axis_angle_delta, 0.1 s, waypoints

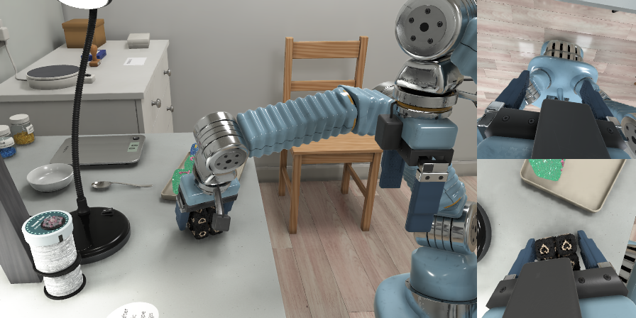R 590 -118 25, 20 -42 -88, -91 -42 0, 74. L 301 86 189, 0 0 -100, 0 -100 0, 94. Camera 518 555 482, 0 -90 -45, -100 0 0

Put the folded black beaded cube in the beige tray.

right position: 0.0 0.0 0.1; gripper: 7.1
left position: 0.0 0.0 0.0; rotation: 0.45 -0.89 0.03 0.1
